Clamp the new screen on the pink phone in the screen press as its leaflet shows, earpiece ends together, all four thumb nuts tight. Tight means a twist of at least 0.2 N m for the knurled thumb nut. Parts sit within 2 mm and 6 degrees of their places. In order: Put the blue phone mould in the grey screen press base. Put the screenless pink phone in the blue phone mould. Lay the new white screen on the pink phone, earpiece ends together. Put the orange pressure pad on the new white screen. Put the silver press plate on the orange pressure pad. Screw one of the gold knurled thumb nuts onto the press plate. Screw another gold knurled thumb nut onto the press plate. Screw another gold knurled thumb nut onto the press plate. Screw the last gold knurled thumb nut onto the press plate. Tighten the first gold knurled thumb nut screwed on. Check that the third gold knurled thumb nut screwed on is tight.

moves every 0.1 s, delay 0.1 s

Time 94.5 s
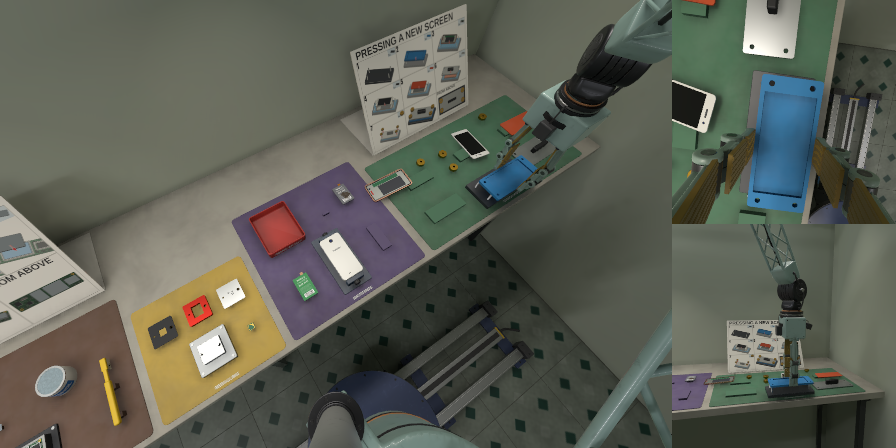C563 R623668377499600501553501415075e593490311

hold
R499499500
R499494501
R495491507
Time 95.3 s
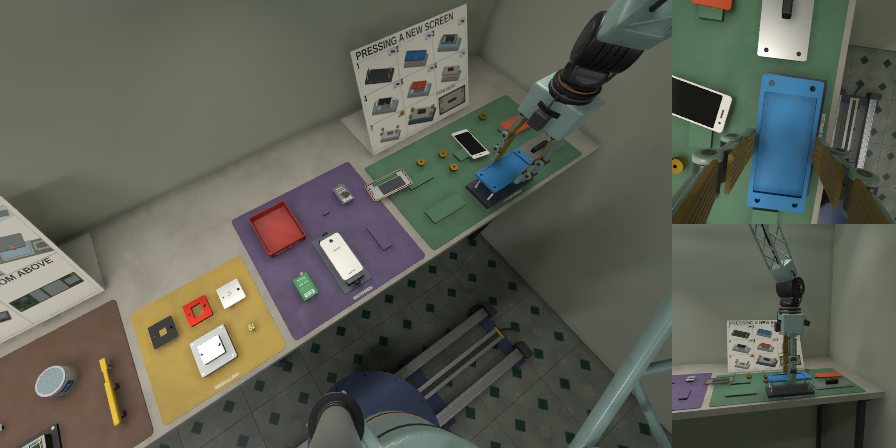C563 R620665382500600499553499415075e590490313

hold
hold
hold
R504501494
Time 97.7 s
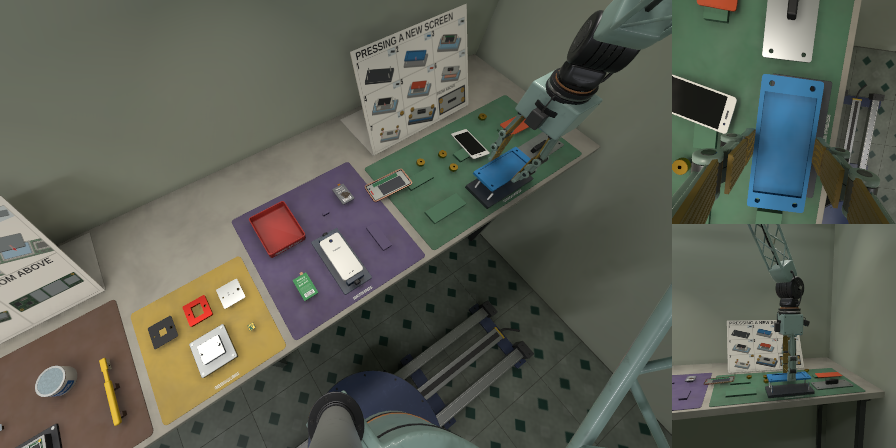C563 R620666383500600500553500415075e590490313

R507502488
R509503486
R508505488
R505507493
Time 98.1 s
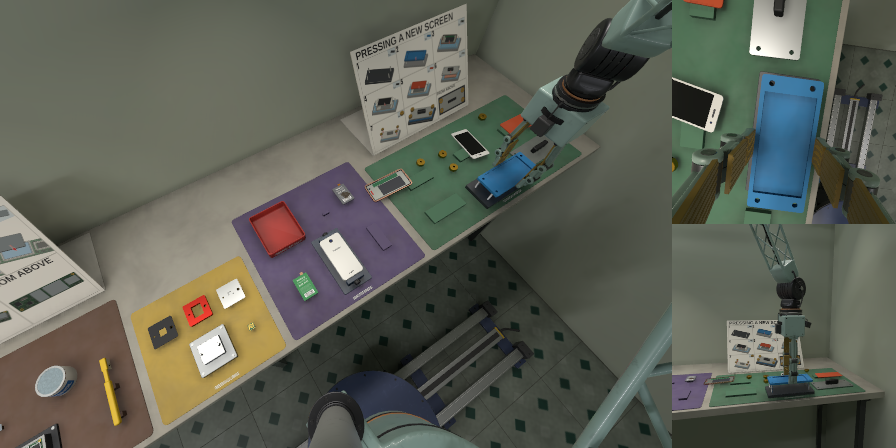C563 R623667378500600501553501415075e592490312

R501506497
R500504500
hold
hold
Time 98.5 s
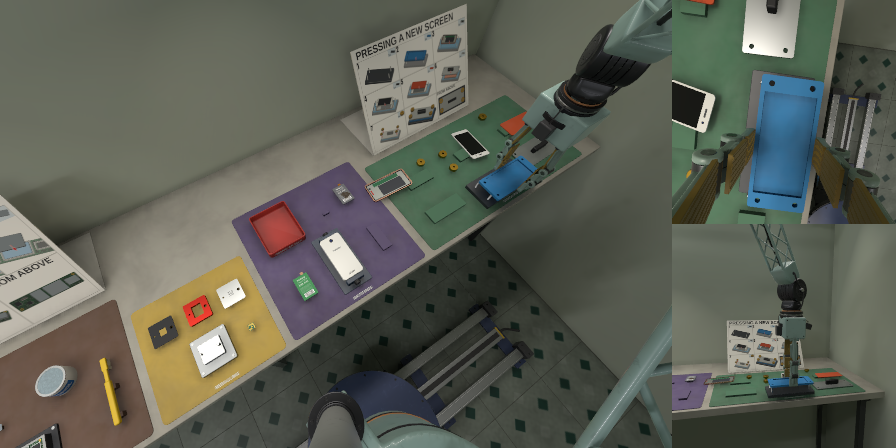C562 R623668377500600500553500415075e593490312

R500498500
R499494502
R495491507
R491493514
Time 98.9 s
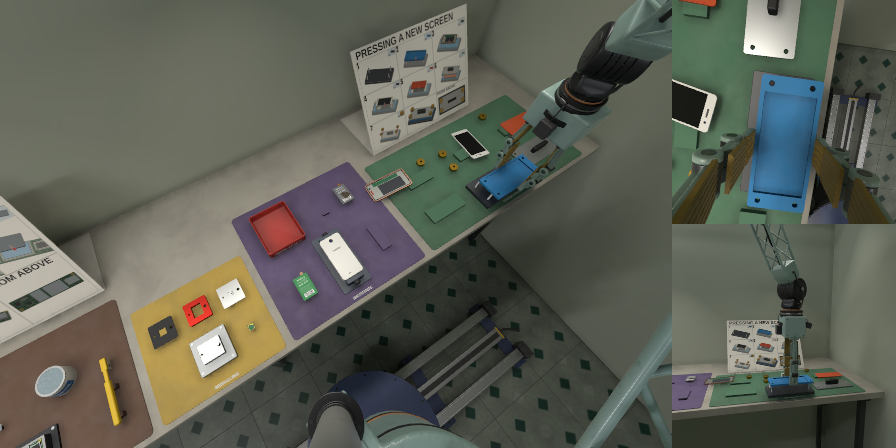C562 R623667378500600500553501415075e593490311

R491497515
R493500511
R496501506
hold
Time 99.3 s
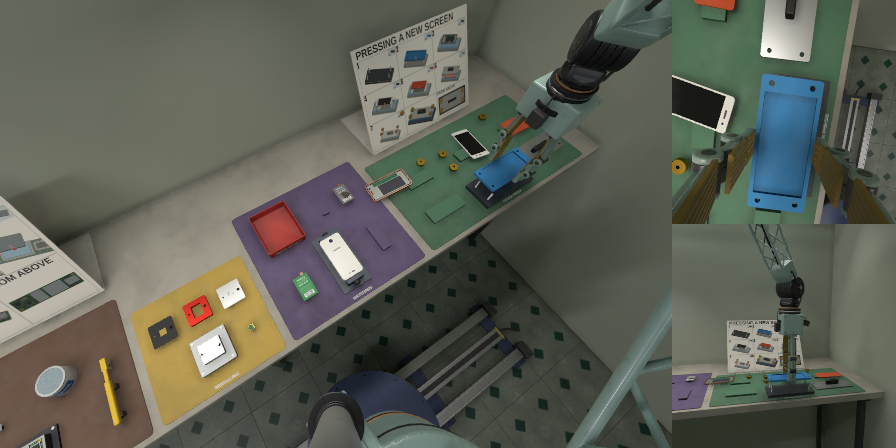C563 R620665383500600500553500415075e590490313

hold
hold
R503501495
R506502491500501500500
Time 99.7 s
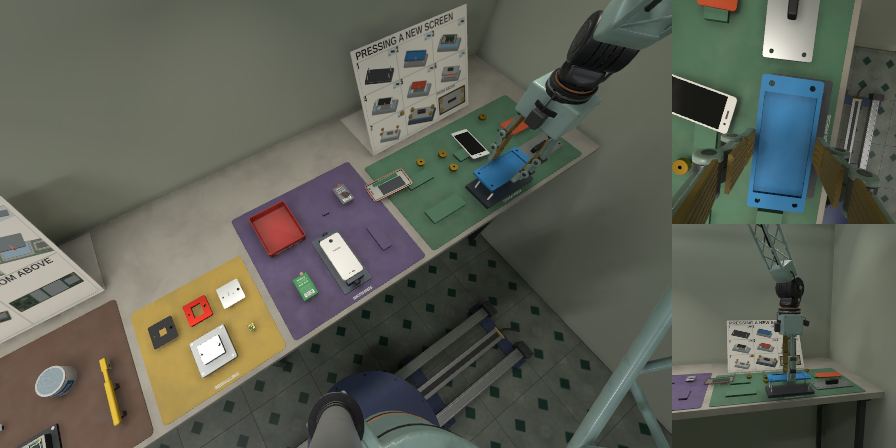C563 R620666383500600500553500415075e590490313

R505504492
R503506495
R502507497
R501506499
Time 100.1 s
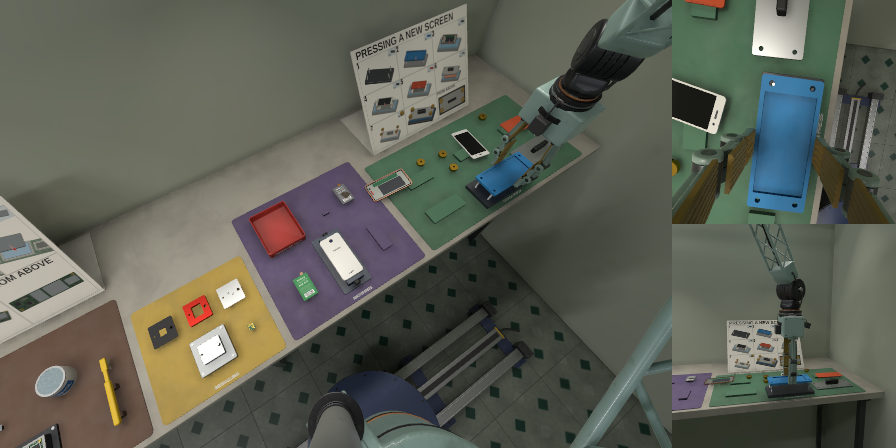C563 R621668380500600500553501415075e591491313

hold
hold
hold
hold
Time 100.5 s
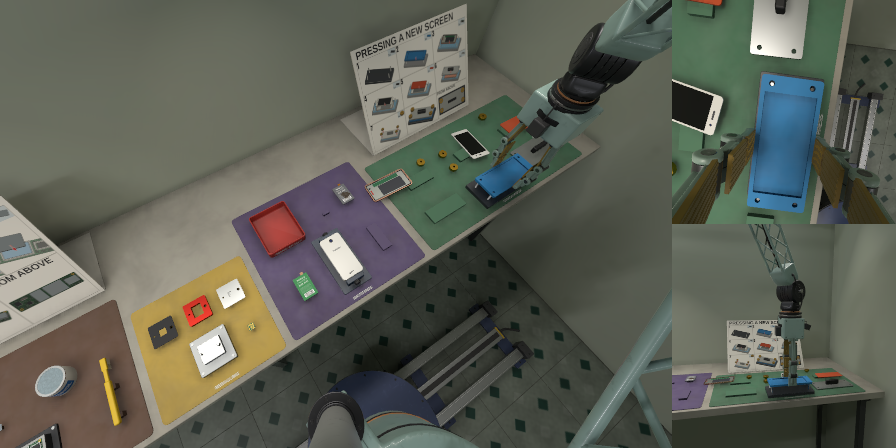C563 R622669380500600500553500415075e592492313

R500505500
R500510500
R500514500
R500513500
R500511500
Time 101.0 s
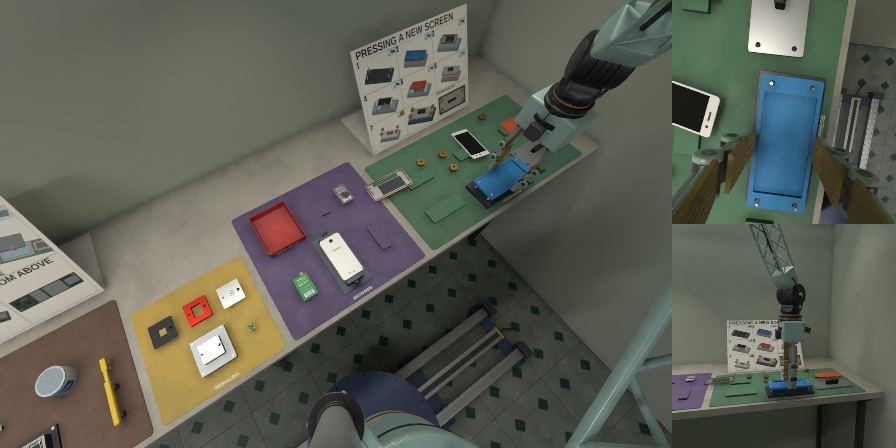C563 R622673380500600500553500415075e593494315

R500508500500500500514
R500503500500500500511
R500501500
hold
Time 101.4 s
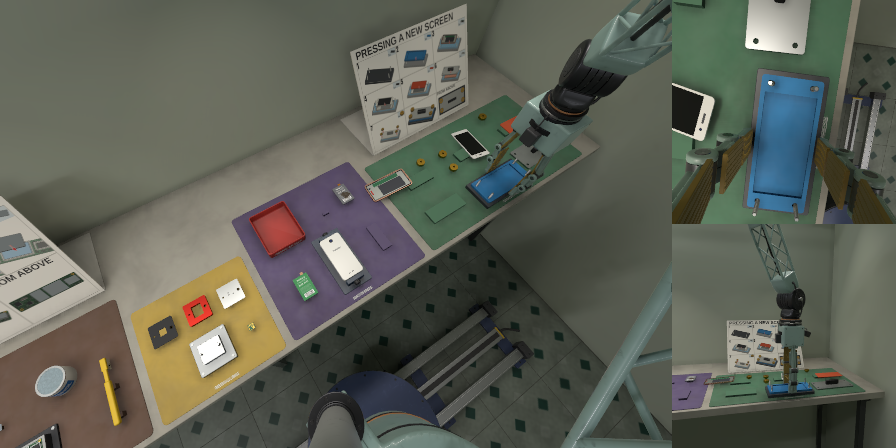C563 R622676380500600500553500415088e593496317

hold
hold
hold
hold
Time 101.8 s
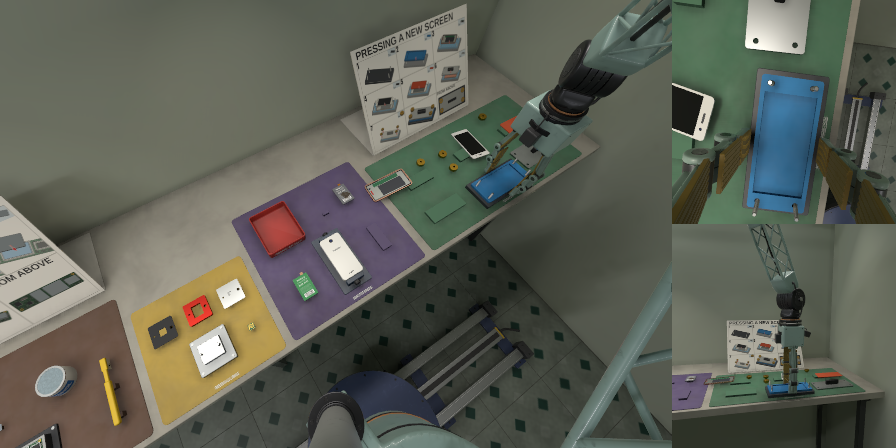C563 R622676380500600500553500415086e593496317

hold
R500492500
R499483500
R494472499
R487467500
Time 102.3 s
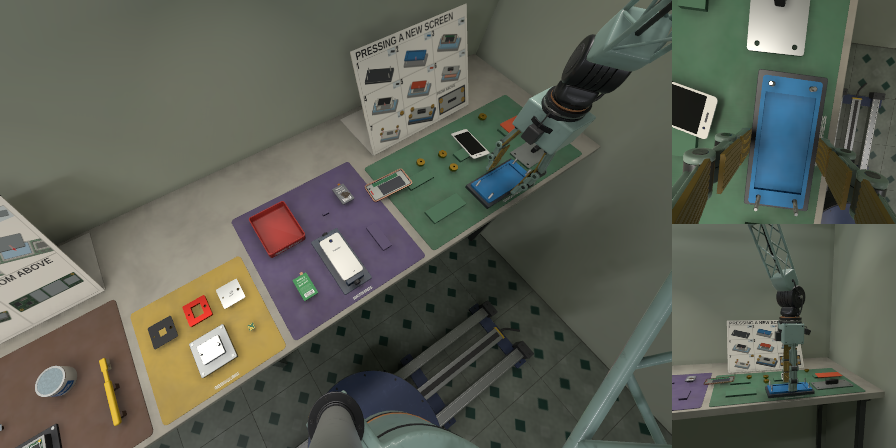C563 R621673380500600500553500415086e592494315

R472473500500501500500
R457486499500501499500
R450497499500501499500
R448498499500501499496
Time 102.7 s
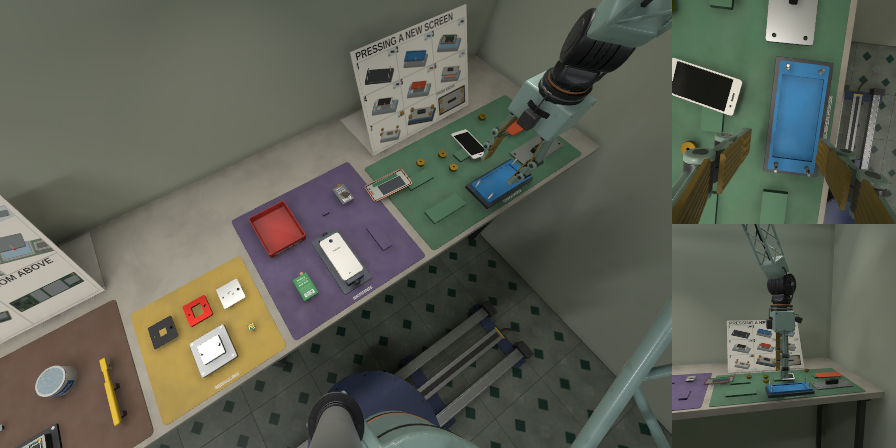C563 R610662380501600501552501414086e583485310

R449500499499501500500
R447501499499501500500
R449500499500501500500
R449500498
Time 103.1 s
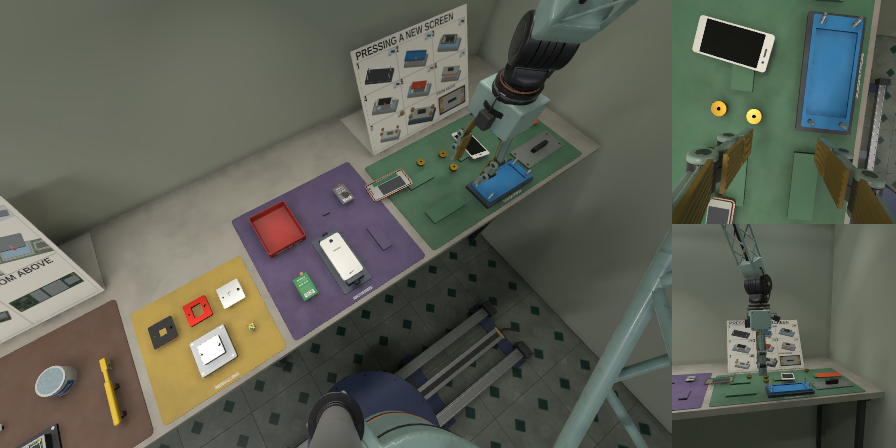C563 R588662379503600501550499413082e568481312

R448500499500502501500
R448500499500502501496
R449500499500501500500
R449501498500501500500
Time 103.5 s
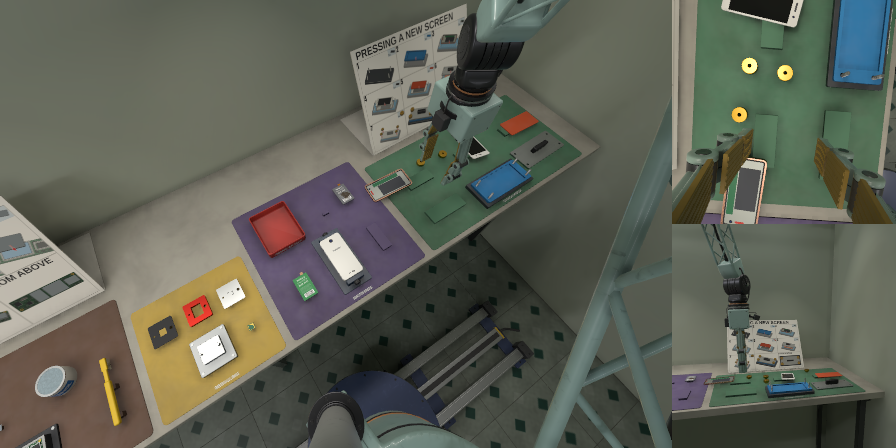C563 R565662379505600502548499412080e554479312

R449503498
R452507499500501501500
R463520500
R477531500
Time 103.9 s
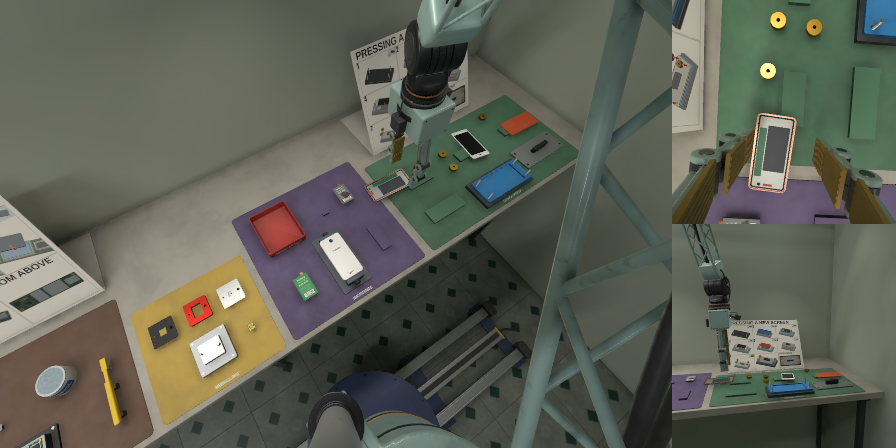C562 R544663378507600502546499411078e539479313

R490530500
R498521499
R501510500501500501500
hold
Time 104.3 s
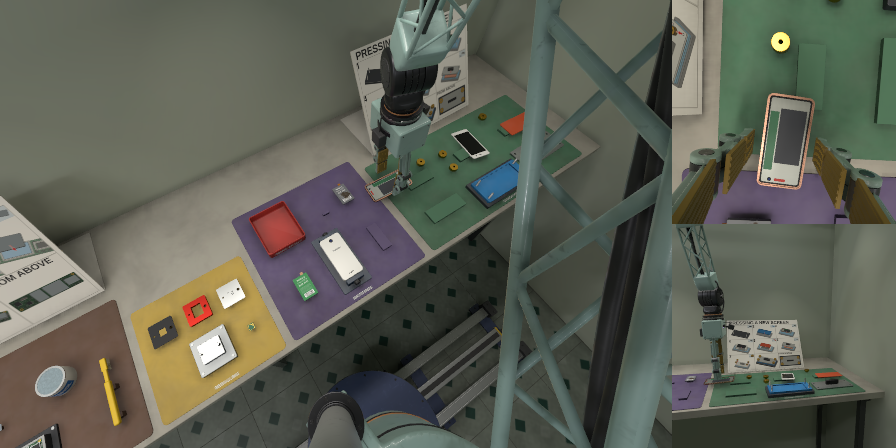C563 R537675378506600502546499411078e535487320

hold
hold
R500505499501501500500
R499508498
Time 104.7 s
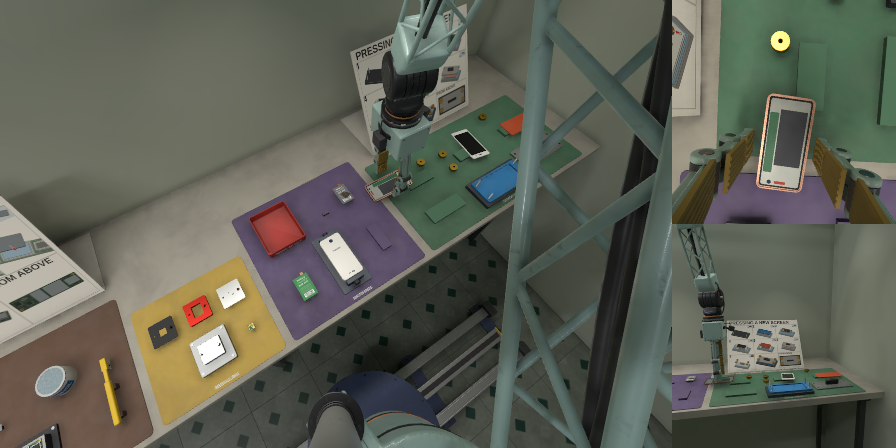C563 R537675378506600502546499411078e535487320

R500507498501500500500
R500503499
hold
hold
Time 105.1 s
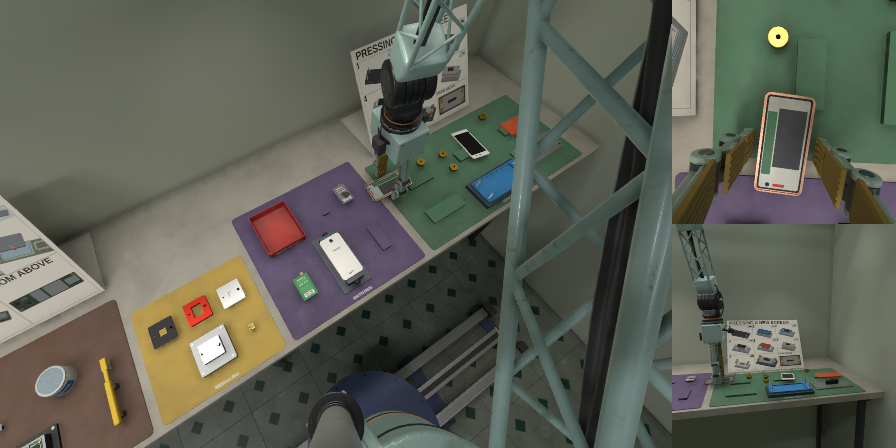C562 R537678377506600504546501411078e535488322

hold
R500500500500500500477
hold
hold
hold
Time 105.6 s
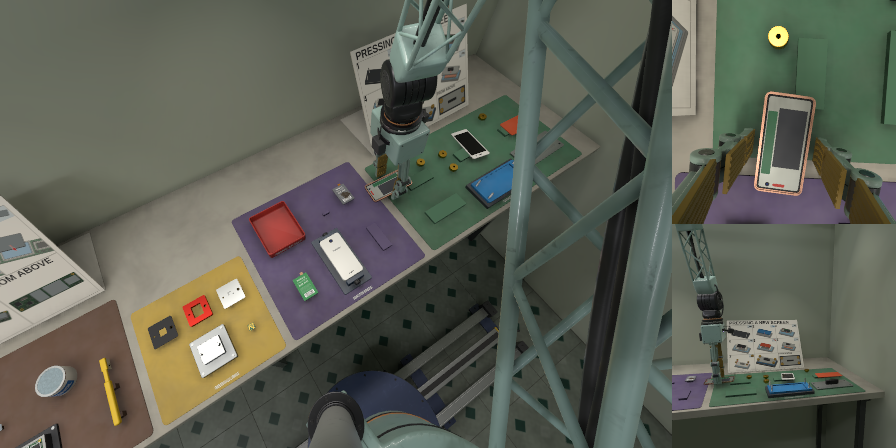C563 R537678377506600504546501411077e535488321

hold
hold
R500495500
R500488500
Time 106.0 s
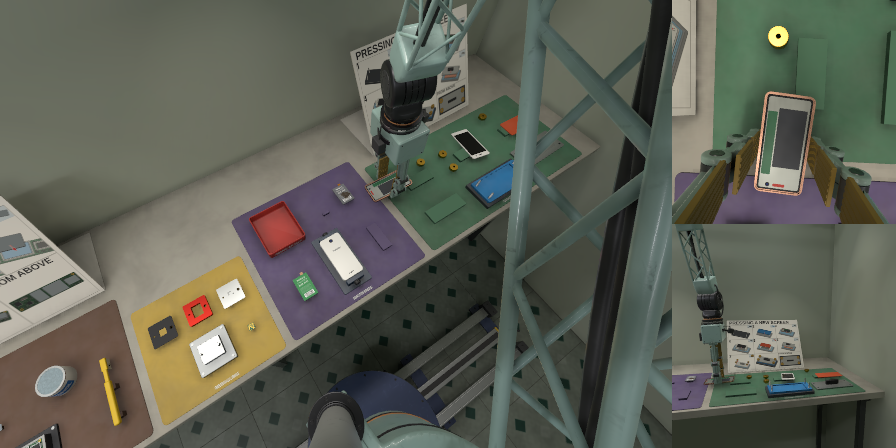C563 R537678377506600504546500411063e535488321

R503475500
R506463501
R518462501
R536474501499499501500
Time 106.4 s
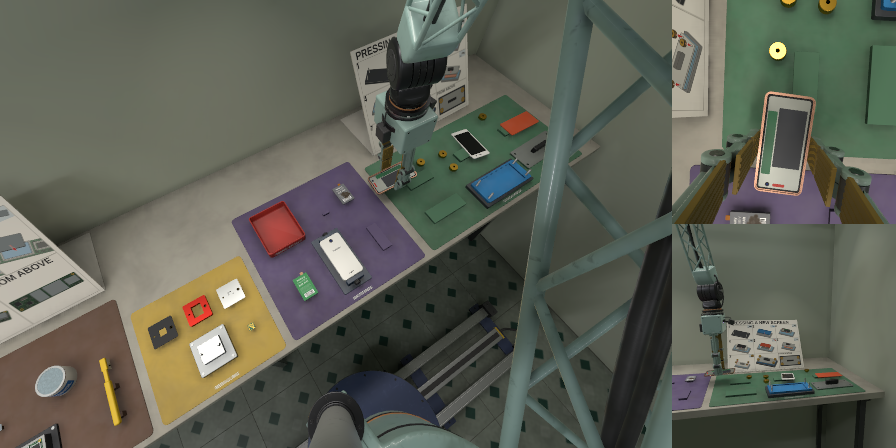C562 R539666378506600505546501411063e536481315

R549489502498498501500
R554496502498498501500
R555500502499499500500
R555500502500499500500
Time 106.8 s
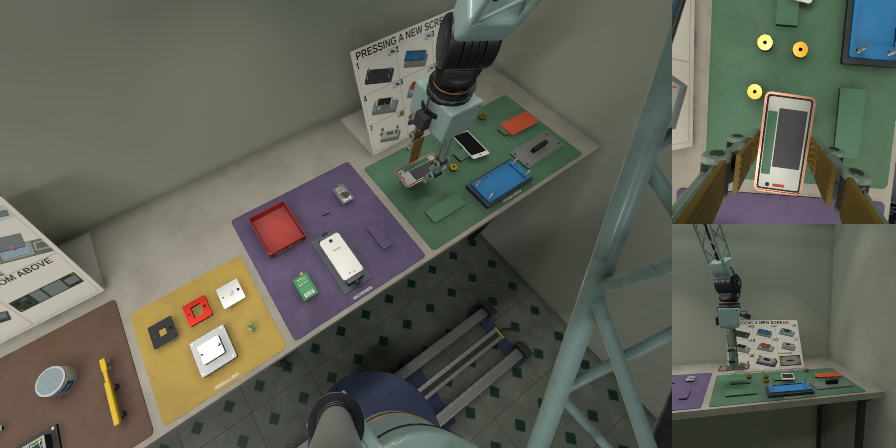C563 R560661378503600502548501412063e549478311

R555500501500499500500
R555500501499499499500
R555500502499499499500
R555500501499498499500
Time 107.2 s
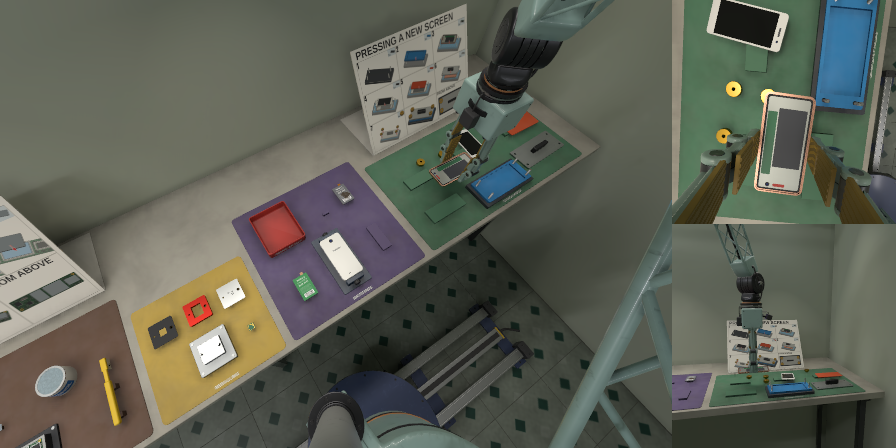C563 R584661379501600501550501413063e565480311

R555500502
R554500502500499499500
R552501501500499499500
R550502501500499500500
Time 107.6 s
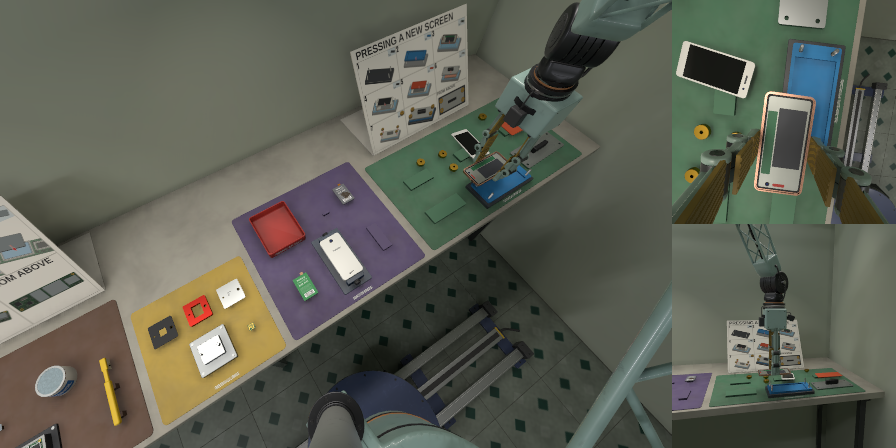C563 R607661379500600500552500414063e580483310

R539506502500499499500
R523512501
R508513500
hold
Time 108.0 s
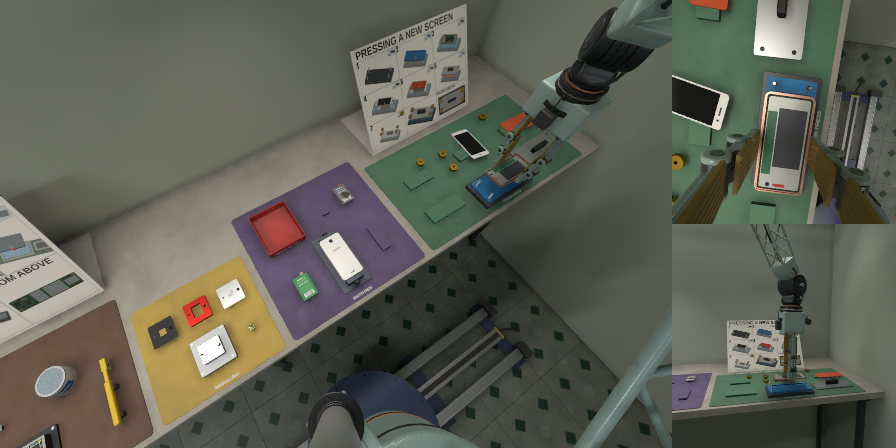C563 R621664380499600500553500415063e591489311

R499500500
hold
hold
R499506500501500500500
